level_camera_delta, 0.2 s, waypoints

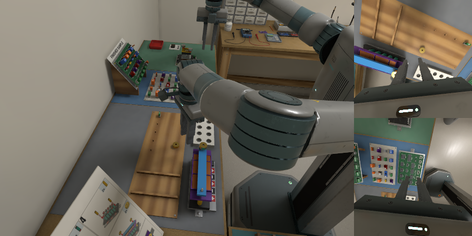R 159 435 1000, -1 100 -1, 99 1 -11, 28. L 52 572 543, 1 100 0, -40 1 92, 37. Base. Camera 669, 2 67 75, 100 -3 0

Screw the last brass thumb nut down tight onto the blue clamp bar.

R500500500 L476525522500420501500 B499500500
